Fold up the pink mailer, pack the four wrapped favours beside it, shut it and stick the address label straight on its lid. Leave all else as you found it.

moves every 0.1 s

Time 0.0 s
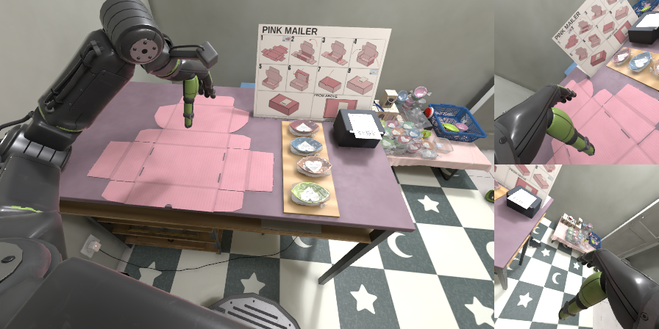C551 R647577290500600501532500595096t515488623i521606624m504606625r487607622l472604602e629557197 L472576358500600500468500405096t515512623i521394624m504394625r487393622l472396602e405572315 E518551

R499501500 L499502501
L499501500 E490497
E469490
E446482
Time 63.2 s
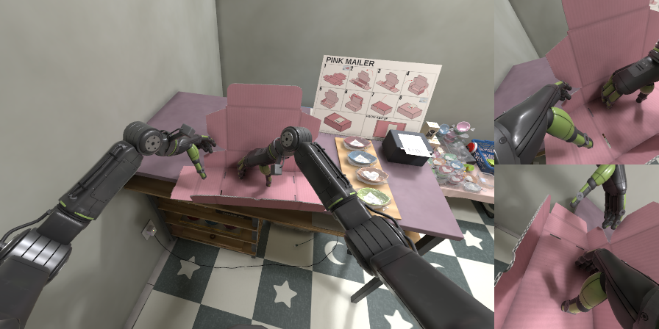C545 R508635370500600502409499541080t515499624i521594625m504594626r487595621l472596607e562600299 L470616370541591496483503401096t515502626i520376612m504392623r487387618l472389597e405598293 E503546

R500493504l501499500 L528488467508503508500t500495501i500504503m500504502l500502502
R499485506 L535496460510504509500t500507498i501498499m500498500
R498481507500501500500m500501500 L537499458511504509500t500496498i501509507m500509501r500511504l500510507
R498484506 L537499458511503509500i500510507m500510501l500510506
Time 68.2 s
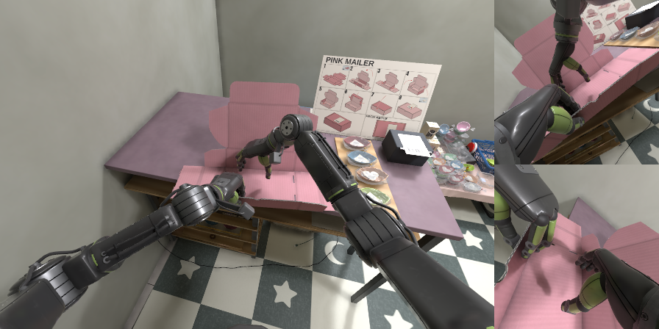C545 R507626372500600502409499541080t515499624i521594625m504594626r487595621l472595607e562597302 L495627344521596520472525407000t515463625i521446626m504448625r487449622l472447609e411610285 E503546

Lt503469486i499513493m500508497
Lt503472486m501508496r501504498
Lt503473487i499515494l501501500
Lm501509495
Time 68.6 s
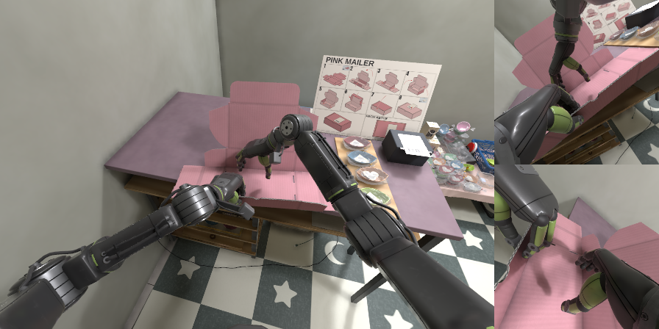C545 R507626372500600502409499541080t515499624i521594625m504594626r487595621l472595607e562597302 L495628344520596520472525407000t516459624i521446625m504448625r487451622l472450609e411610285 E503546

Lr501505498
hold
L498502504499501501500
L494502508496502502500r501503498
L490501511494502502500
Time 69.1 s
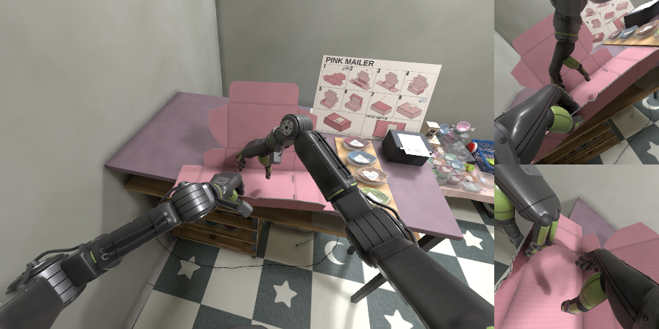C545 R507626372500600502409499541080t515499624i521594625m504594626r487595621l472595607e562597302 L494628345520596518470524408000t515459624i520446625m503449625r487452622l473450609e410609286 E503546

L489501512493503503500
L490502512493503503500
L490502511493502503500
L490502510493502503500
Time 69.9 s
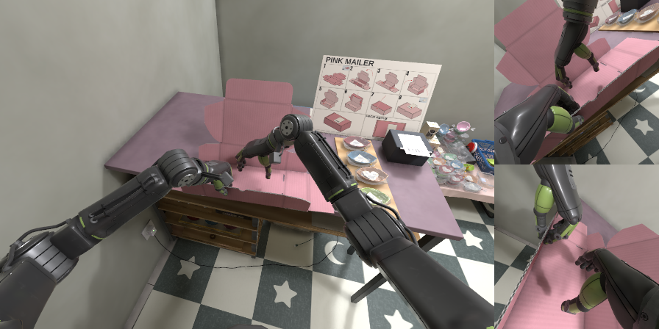C545 R507626372500600502409499541080t515499624i521594625m504594626r487595621l472595607e562597302 L483627352514599499462504408000t515459624i520446625m503449625r487452622l473450609e407601292 E503546

L484502509499503501500t502473487r501504498
L484502509499503500500e482490493
L485502509500503500500e482490493
L488502507
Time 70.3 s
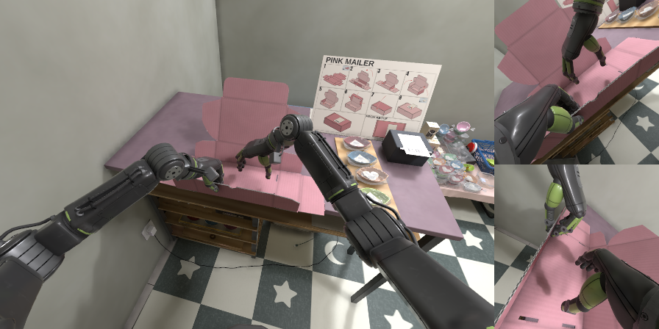C545 R507626372500600502409499541080t515499624i521594625m504594626r487595621l472595607e562597302 L476627356514599497457504410000t515459624i520446625m503449625r487452622l473450609e402597291 E503546

L495502504
hold
hold
R502510504499500500500 L501501504t500486495i500507497m501505498r500502499
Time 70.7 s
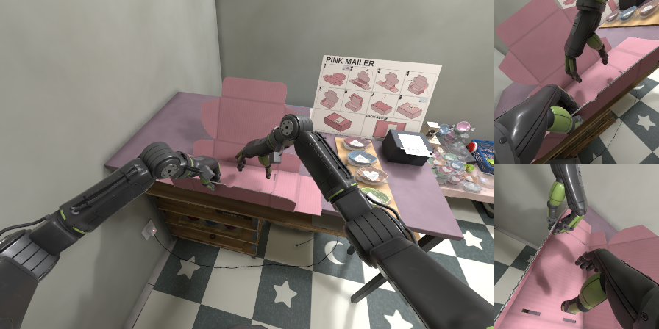C545 R507626372500600502409499541080t515499624i521594625m504594626r487595621l472595607e562597302 L475627356514599498457504410000t515459624i520446625m503449625r487452622l473450609e401597291 E503546

R504517503 L501499505t501500500i500500501m500501500r500501500
R504521503498501501500 L501489504t500502500i500498500m500498500r500498500l500498500
R504520503 L500479503t500503500i500496500m500496500r500495500l500495500
R503516502 L498475505500500501500t500509499i500486500m500491498r499482501l500485501
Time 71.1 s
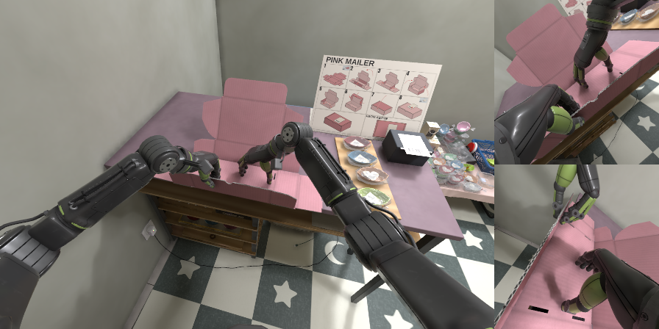C545 R509633371500600500409500542080t515499624i521594625m504594626r487595621l472595607e562599301 L475622357514599497457504410002t515463625i520444626m503447625r487449622l473448609e401595293 E503546

R501514502 L496477509501500502500t500523499i500478499m500481500r499474500l500473500
R500515501 L492483517503499504500t500537497i500471499m500470500r501472500l499474501
R501517501 L489490524505498505500t500537500i500467500m500467502r502470500l500471497
R501517501m500501500 L487495528505499505500t500531497i501467496m500462498r501463496l499468489
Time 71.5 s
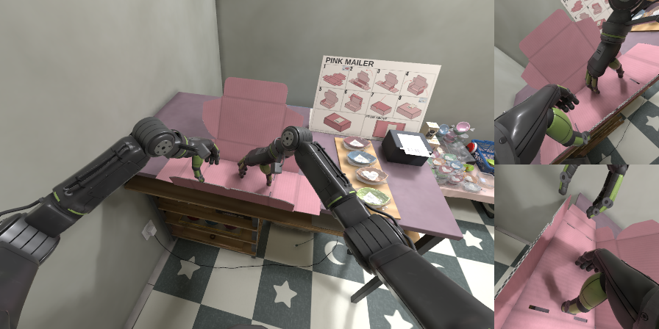C545 R508635372499600501410498543081t514498624i521594625m503593625r487595621l472595607e562600301 L471614363509600502458506409070t515498625i520411626m503416626r487416623l472416610e402591297 E503546

R502517501m501502500 L485499530504501503500t500526492i501470489m501465491r500465491l499466481
L482502530504502502500t500527485i501471482m501467483r500466483l498473479
Rt502502500m501503501 L480504530504503501500t499522485i500481486
Rt502503500 L480504530504503500500t499512490i500489491m500488491
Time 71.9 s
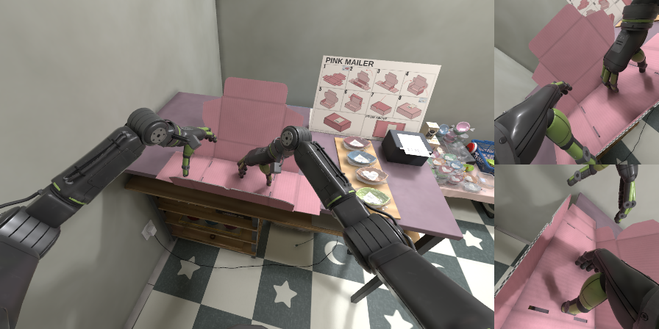C545 R508635372499600501410499543081t514498624i521594625m504593624r487595621l472595607e561600301 L463613375505600508455510411096t515531612i521374610m504374612r488373608l471381591e402588299 E503546

Rt502503501 L480505530503504500500t500504495r500496496
Ri499500500m501504502 L481506531503504499500t500501498l499496496
L483507532504503499500
Rt502504501 L486509533504503499500t500501499l499496495
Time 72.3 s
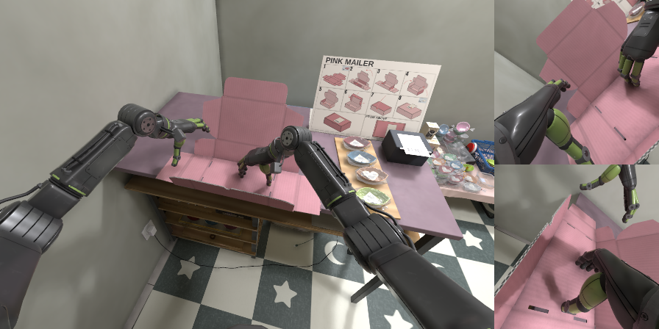C545 R509635372499600501410499543081t514498624i521594625m504593625r487595621l472595607e562600301 L455614386507599512451514414096t515536607i521371607m504370608r487369604l470379588e404587301 E503546

L487511534503504498500l499497496
Rm501505501 L486512535503504498500
Ri501500500 L487512534503503499500
Rt502504500 L490511522
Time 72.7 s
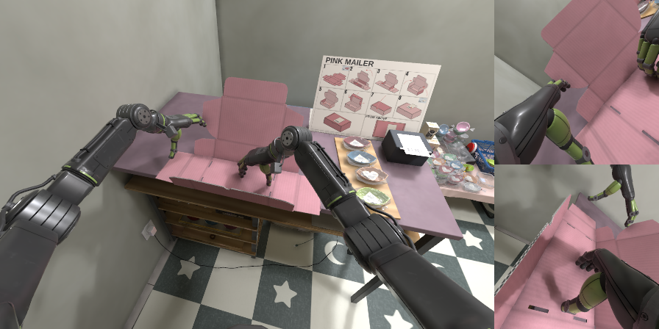C545 R509635372499600501410498543081t515498624i520594625m504593625r487595621l472595607e562600301 L450618399510598516447519418096t515536606i521370607m504370608r487369604l470377586e411585307 E503546

Rm501505501 L494509508501500500500
L495508501
Rt502505501m500506502 L496508499
L496510500
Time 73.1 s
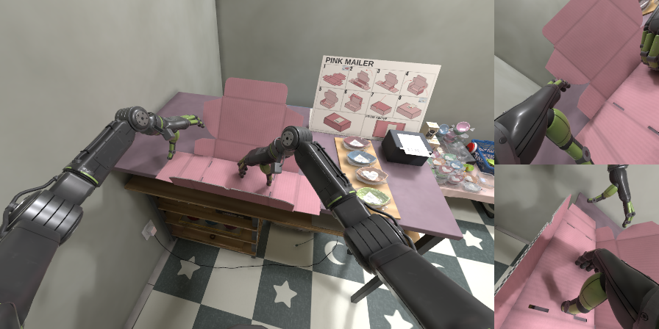C545 R509635372499600502410498543081t515499624i521594625m504594625r487595621l472595607e562600301 L447621401511598518446521418096t515536606i521370607m504370608r487369604l470377586e410587306 E503546

L496510500
L497509501
L498508502
L498506504
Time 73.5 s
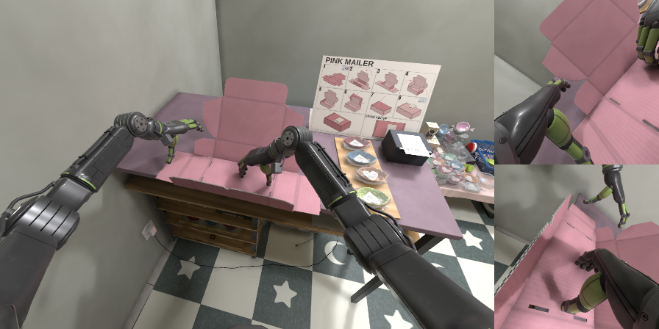C545 R509635372499600502410498543080t515499624i521594625m504594625r487595621l472595607e562600301 L446624399510598518446520418096t515536606i521370607m504370608r487369604l470377586e409588304 E503546

Rm500506501
hold
Rm500507501
Rt502505501
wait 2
L499503506
hold
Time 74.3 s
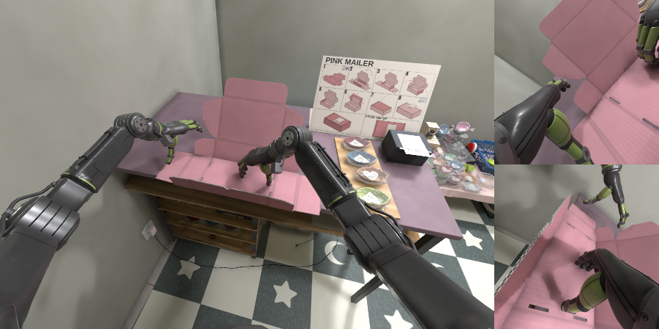C545 R509635372499600502409498542080t515499625i521594625m504594625r487595621l472595607e562600301 L446624399510598517446520418096t515536606i521370607m504370608r487369604l470377586e409588304 E503546

Rm499507501
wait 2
L499514507498500501500
L499525510497501501500
Rm500508500 L499528510496501502500
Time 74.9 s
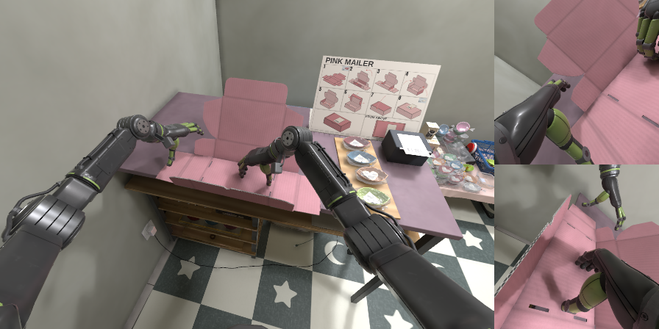C545 R509635372499600502409498542080t515499625i521594625m504594625r487595621l472595607e562600301 L446629400510598515445518418096t515536606i521370607m504370608r487369604l470377586e412589306 E503546

Rt503505500 L498524506496501502500
L497514494496500502500
L496505481497499502500
L494502474497500502500e457504469
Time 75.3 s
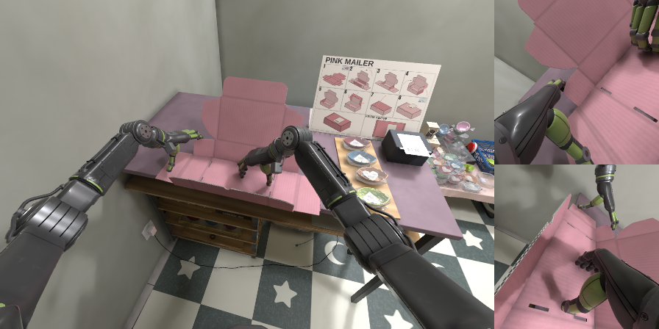C545 R509635372499600501409499542080t515499624i521594625m504595625r487595621l472595607e561600301 L445633397508599511445513417096t515536606i520367604m504370608r487369604l470377586e410590303 E503546

L495503472496500502500i502504504
Rm500507501 L496502472496500502500i502504504
L496500474497500502500i502504503
Rt503505501 L497500486498500502500
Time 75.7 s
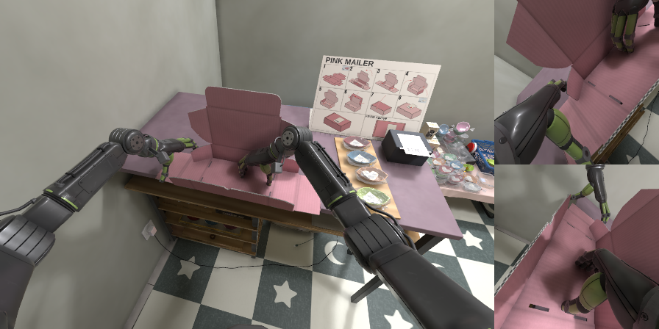C545 R509635372499600501409498542081t515499624i521594625m505596625r487595621l472595607e562600301 L442632383505600507446509416096t515536606i520370607m504370608r487369604l470377586e399591295 E503546

L500502497
Rm498505502 L502502502499501500500
Rt503505502m498504502 Li503502502
L502502502499500500500i504502502
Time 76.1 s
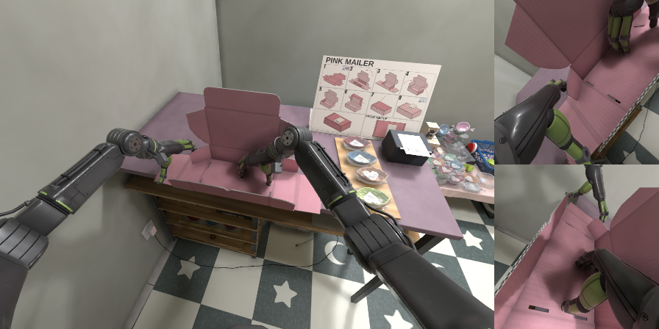C545 R509635372499600501409498542081t515499624i521594625m505596625r487595621l472595607e562600301 L442632381504600506446507416096t515536606i519371607m504370608r487369604l470377586e398591294 E503546

Rm497504501 L503500499496496500500
L505498495492493501500i504502501
Rm497504501 L506497493490491501500i504502501
Rt504505500m497503501 L507497493490490500500
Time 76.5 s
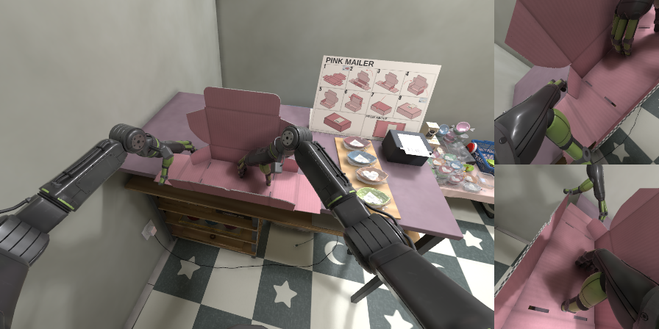C545 R508635372499600501409498542081t514499625i521594625m505596626r487595621l472595607e562600301 L444630378504600496455498411096t515536606i521371607m504370608r487369604l470377585e399590295 E503546

L508499495493490498500
L509501498496490496500
L509502500498490495500
Rm497502501 L509503502499491494500
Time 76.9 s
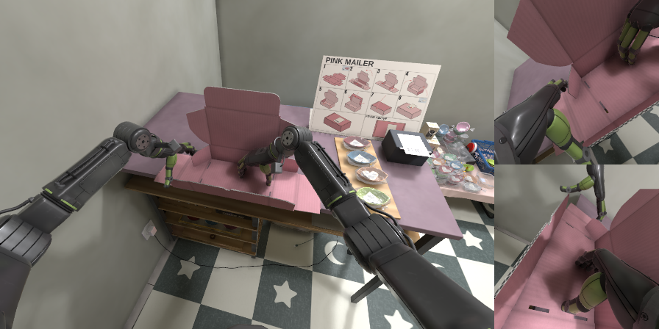C545 R508635372498600501409498541081t514499624i521594625m504596626r487595621l472595607e562600301 L447630375510599490470493405096t515537606i523371607m504370608r487369604l470377585e399590295 E503546

L509505508502494493500
L510507516505496493500i500500501
Rm498501501 L511506522503498494500
Rt505505501 L509504524501500496500t502500500i499499500
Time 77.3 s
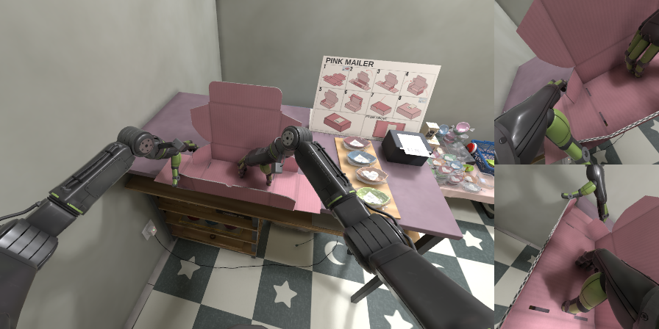C545 R509635372498600502409498541081t514499624i521594625m504596626r487595621l472595607e562600301 L451630379520598494476499403096t514537606i523371608m504370608r487369604l470377585e402593296 E503546

L506502518500500498500
Rt505505501 L503502510
Rm497501501
Rt505506501
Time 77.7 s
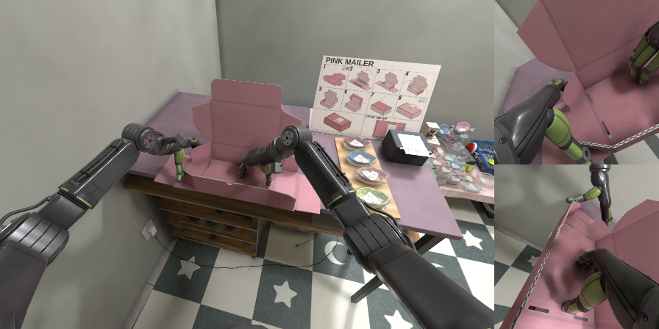C545 R508635372498600501409498541081t514499624i521594625m504596625r487595621l472595607e562600301 L452630383522597494476500403096t515537606i522370608m504370608r487369604l470376585e405593298 E503546

Rm497500501 L501502504500500499500i500502501m500506505r500506505l502506507
Rm498500500 L504502504498501492500m500512510r500512510l502511511
Rt506506500 L505502505496501486500i500501501m500512510r500512510l502511511
Rt506506501 L498503504498500494500m500512509r500512509l501512509
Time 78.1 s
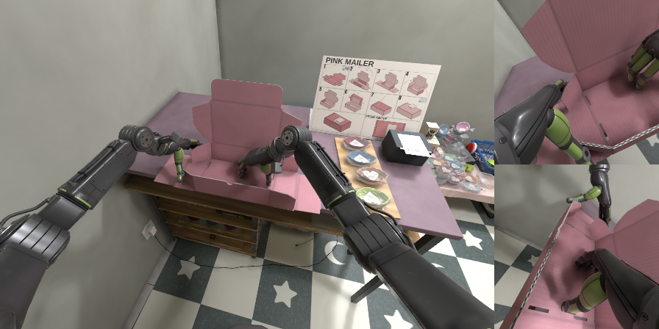C545 R508635372499600501409499541082t515499624i521594625m503596625r487595621l472595607e562599301 L454630383533594492475500403096t515537606i521372608m504380617r488379613l472387596e405593298 E503546

Rm498499501 L491504503501500505500m500513508r500513508l500510507
Ri499500500m499498501 L491506502t499500500m500513506r500513506l500509506
L495507503500500499500m500513503r500513504l500508505
Rm499497502 L498508504499500494500t499499500i500502501m500501500r500499499l500502501
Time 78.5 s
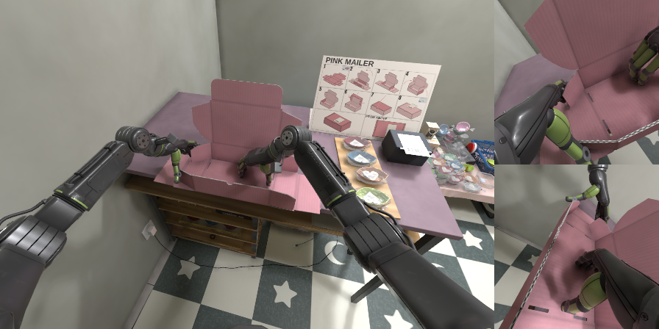C545 R508635372499600501409499542082t515499624i521594625m503596625r487595621l472595607e561599301 L451631382530595493475500403096t515537606i521371608m504396625r488395621l472399604e404593297 E503546

L500507505498500493500t500495504i500504503m500498500r500492497l500491494
Rt505507501m500496502 L503506505498500493500t500493506i500505504m500498501r500493498l500491494
L506504505498500494500t501494505i500504503
L512505504498500496500t501498501m500501500
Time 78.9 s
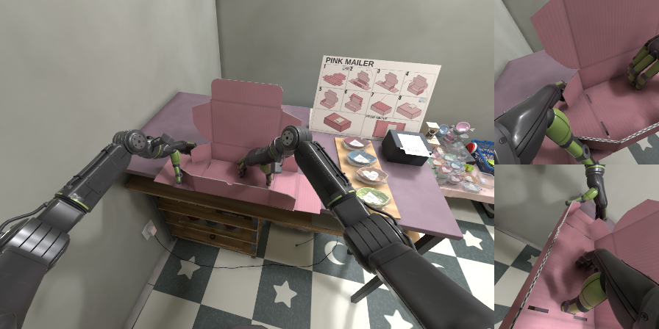C545 R508635372499600501409498542082t515499624i521594625m503596625r487595621l472595607e562600301 L452632383540591490475500403096t515531611i521376612m504394626r488389619l472392599e405595297 E503546

Rm500496501 L518504504499500496500t501498501i500503502m500502500r500502501l500501501
L523503502m500502500e493502492
Rm500495501 L526503500i500502501
L529502498t500498502
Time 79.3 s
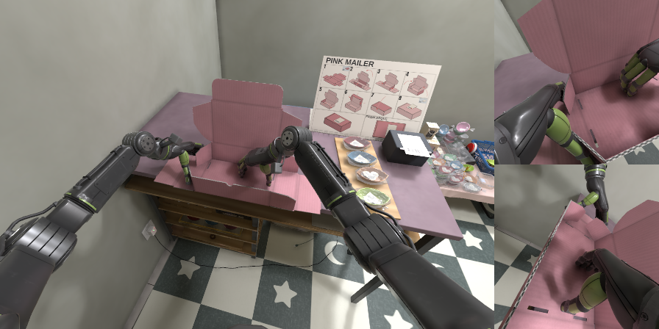C545 R509635372499600501409498542082t515498624i521594625m504596625r487595621l472595607e562600301 L460633382543590490476501403096t514530611i518378613m504396626r488390620l472393600e408596297 E503546

Rt505508501 L532503496t501497502
L534503495t503496503i505504503m500501500
Rt502511501m501504502 L534504495t506494504i506506504m500503500r500501501l500502501
Rt500511501m501509502 L527504497t508494505i507508506m501504500r500502501l500502502
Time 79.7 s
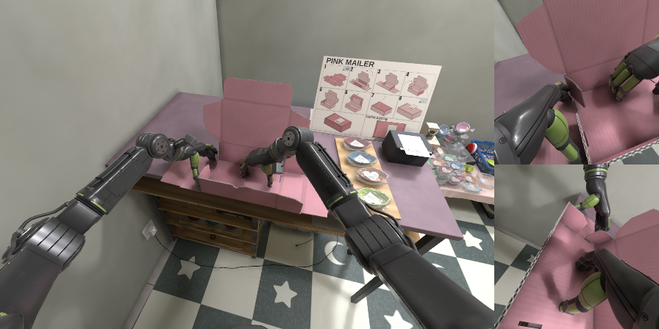C545 R510635372499600501410498543077t519497624i520592626m503584625r487595621l472595607e563600301 L470632380542590490476500403096t505526614i514376611m503398626r488391620l472393601e411597299 E503546

Ri501503500m501511502 L517505499t510493505i507509506m501504500r500503501l500503502
Rt500511501i501502500m501513502 Lt513493505i503506504m500504500r500503501
Rt499511501m501514502 Lt514492504m500503500
Rm501516502 Lt513492505i501503502
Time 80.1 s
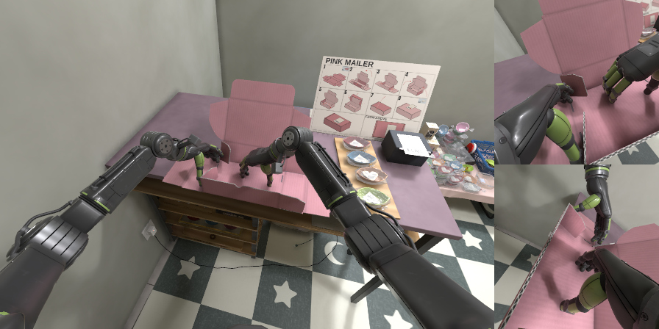C545 R510635373499600501410499543077t517499624i521595626m504585625r487595621l472595607e562600301 L472632379542590488473499404096t500521616i520385618m504403626r488394622l472396602e411597300 E503546

Ri500499500m501518502 Lt514485507i501508505m500507500r500506500l500504502
Rt498510501m501519501 L509507503t514485507i501508505
Rm501521501 L515508503t514484506i501507503
Rt498510500m501520500 L523508503501499499500t514484506i501505501m500502500
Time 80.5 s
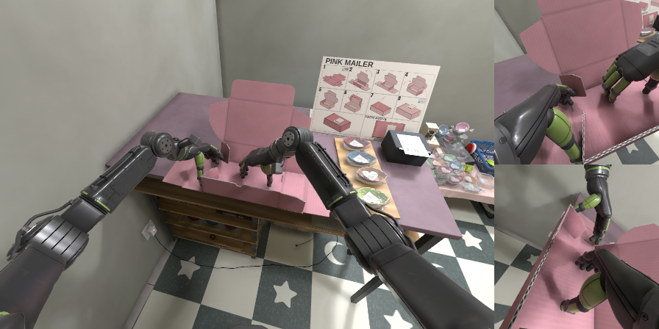C544 R510635373499600502410498543079t516499624i521594625m504592625r487595621l472595607e562600302 L473631379541590487473499404096t498518617i520394622m504409626r488400622l472400604e412597300 E503546

Rm501517500 L529509502t516483506
L529509502501499498500t517483507i500502501m500502500
Rm501509500 L522509502t518482507i500502501
Rt505510502i500501500m501504501 Lt519482507
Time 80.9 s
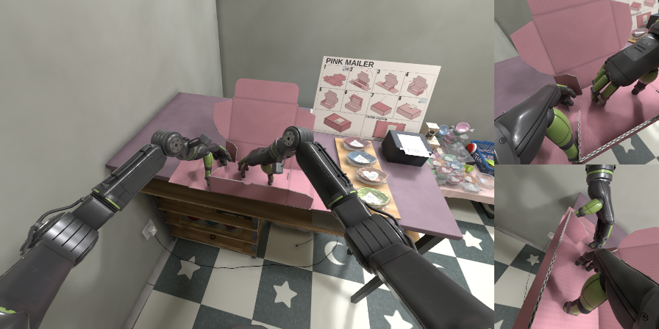C545 R510635373499600502410498543086t510500623i520593625m505607625r487595621l472595607e562600301 L479632378541590485470498405095t495515618i520397623m504411626r488400622l472400604e415597302 E503546

Rt507510502m500498501 Lt518482506i500502500
Rt508509502m500495501 Lt517482505i500502500m500501499
Ri501501500m500493501 Lt516483505
Rt508509502m500491501 Lt515484504i500502501m500501500
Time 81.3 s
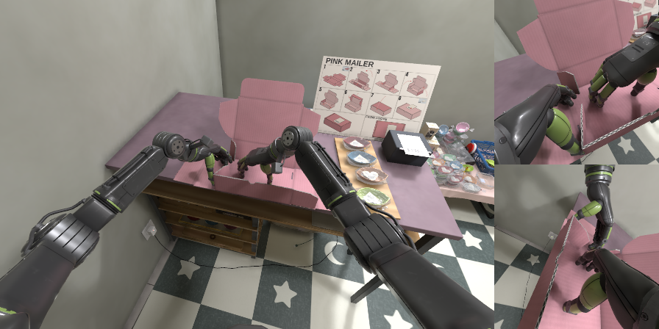C545 R509635373499600501410499543085t512499624i521594625m504604625r487595621l472595607e562600301 L480632378541590486471498404084t501506622i520400624m504412625r488400622l472400604e416598301 E503546

Rt508510501m501491501 Lt513485503m500501500
Rt509510501m501491501 Lt512493502i500498499m500499500
Rm501491501 Lt511501501i501493498m500497500
Rm501490501 Lt511506499i501491497m500495500
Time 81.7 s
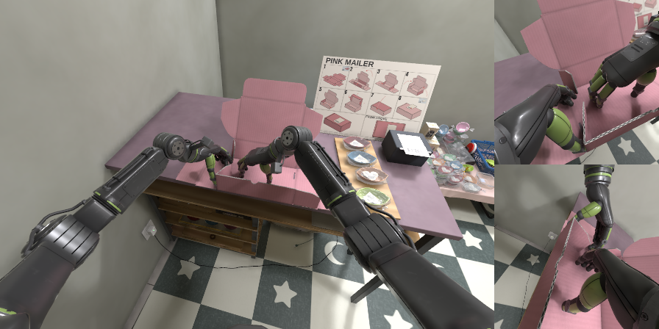C545 R509635373499600502409499542083t514500624i521595625m503600625r487595621l472595607e562599301 L480633378542590486472499404082t504504622i520401624m504412625r488400622l472400604e415598301 E503546

Rt508509501i500499500m502490501 Lt511509498i501491497
Rm502490501 Lt510510498i500493498m500496500
Rm502489501 Lt509496502i500500501m500501500
Rm501489501 Lt509474505i500514504m500505500r500503500l500502501
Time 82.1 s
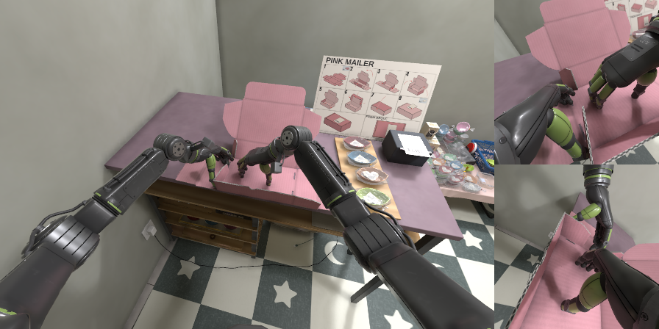C545 R509635372499600501409499542081t516500624i521594625m504598625r487595621l472595607e562599301 L481633377542590487472500404096t505513620i521391621m504407625r488400622l472400604e415599300 E503546

Rm501489501 Lt509464504i500520505m500508500
Rt506508501m501489501 Lt509465503i500516503m500511499r500503500l500503502
Lt509468501i500509501
Lt509480502i500499500m500503500
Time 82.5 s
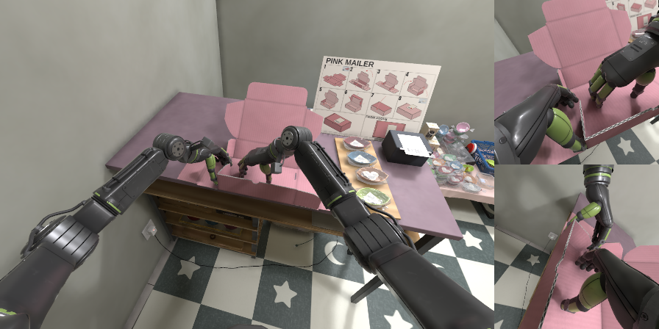C545 R509635373499600502409499542077t517501625i521594625m504591625r487595621l472595607e562599301 L481633377542590486472499404070t506500623i521412626m504419624r488403621l472403606e415599301 E503546

Rm501495501 Lt511503501i500492499m500484501r500499500l500499500
Rt504506501m501497501 Lt513505501
Rm501498501 Lt515504501m500488500
Rt503506500m501499501 Lt516501502i500498500m500495500
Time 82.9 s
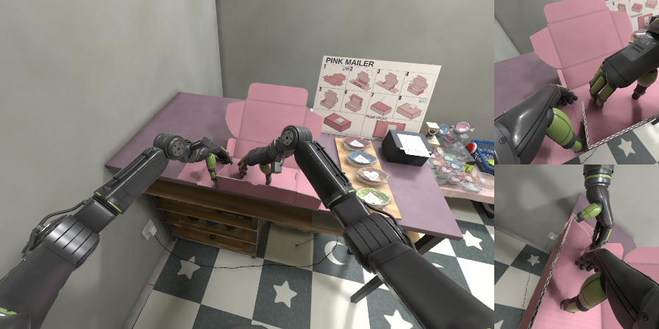C545 R509635372499600501409499542077t517500625i521594625m505590625r487595621l472595607e562599301 L481633378542590487472499404086t507506623i521404625m504404625r488403622l472403606e416599300 E503546

Rm500500501 Lt517499502
R501502503500500500500t502506500m500501501 L502502502500500500500t517498501
Rm500501501 L502502502t518497501
R500503504t499500500m500504501 Lt512496500m500500499
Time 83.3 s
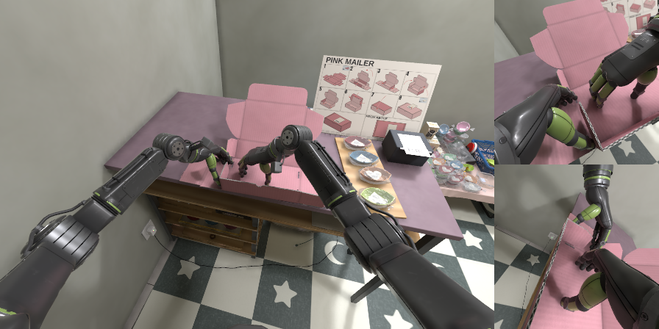C545 R509634372499600502409499542073t519504625i521594625m504590626r487595621l472595607e562600300 L481633377542590487471499404088t519506624i521403625m504402626r488402621l472403606e415598300 E503546

Rt497496500m500504500 Lt505497500m500501500
Rt497495500m500505500 Lt502497500
Rt497496500 Lt500497500
R500505503m500504500 Lt499498500
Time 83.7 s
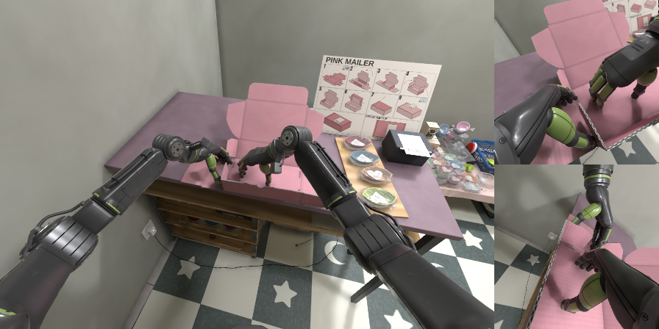C545 R509635372499600502409499542078t516501625i521594625m504593626r487595621l472595607e562600300 L480633377542590487472500404085t523503624i521403625m504403626r488402621l472403606e415599299 E503546

R501513500499500500500 L503502503500498500500t497498501
R501518498498500499500 L504502503t496498501
R502519499t501500500m500503500 L504503503t496498501
Lt497499500
